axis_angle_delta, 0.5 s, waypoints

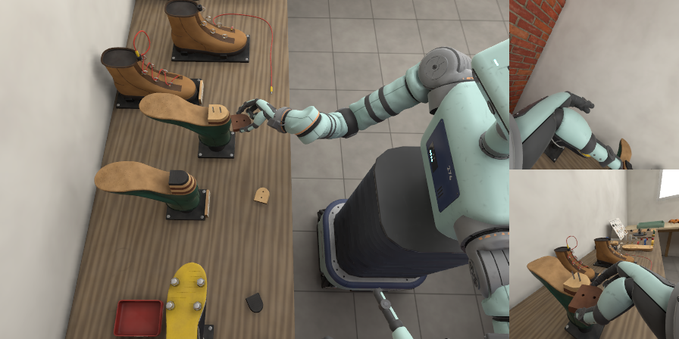R 583 -161 227, 79 15 -59, 19 -98 0, 27, tips 13 11 105, 13 65 105, 6 38 53. L 398 333 509, 63 -75 -18, -76 -65 2, 81, tips 13 10 103, 18 -89 104, 3 -89 105. Camera 542 336 1052, 0 -39 -92, -100 -1 0

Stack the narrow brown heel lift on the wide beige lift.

right position: 0.8 -3.9 2.8; rotation: -0.01 0.05 -1.00 10.8; gripper: 1.2; thumb: 0.2 1.2 -0.2; index: 0.1 -1.1 -0.2; middle: 0.0 0.0 0.0
left position: 0.0 0.0 0.0; rotation: 0.99 0.03 -0.12 0.1
